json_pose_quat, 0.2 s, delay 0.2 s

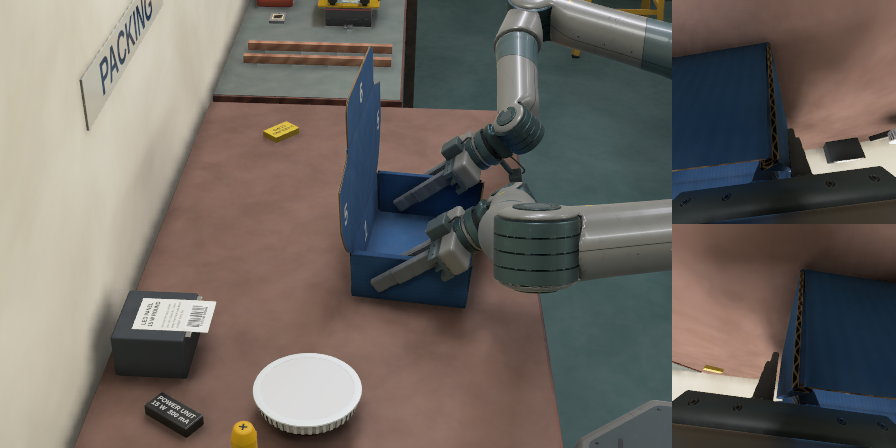R 658 -90 31, 77 1 -64, -1 100 0, 20. L 653 178 37, 79 0 -62, -1 100 -1, 14. Base. Camera 438 1560 1041, 17 -82 -54, -98 -21 0
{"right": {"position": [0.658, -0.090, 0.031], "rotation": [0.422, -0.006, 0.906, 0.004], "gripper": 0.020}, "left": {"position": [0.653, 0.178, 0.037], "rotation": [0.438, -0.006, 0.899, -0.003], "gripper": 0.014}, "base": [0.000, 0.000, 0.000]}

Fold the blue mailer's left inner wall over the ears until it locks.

{"right": {"position": [0.659, -0.090, 0.030], "rotation": [0.422, -0.006, 0.907, 0.004]}, "left": {"position": [0.654, 0.179, 0.039], "rotation": [0.436, -0.002, 0.900, 0.005], "gripper": 0.009}}
